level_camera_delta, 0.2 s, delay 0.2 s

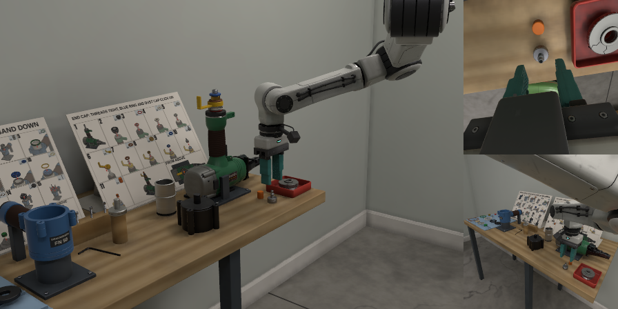R 97 482 1419, 0 100 -1, 66 0 75, 41. Camera 555, -1 28 96, 100 3 0

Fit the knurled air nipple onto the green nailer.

R500513500500500500500
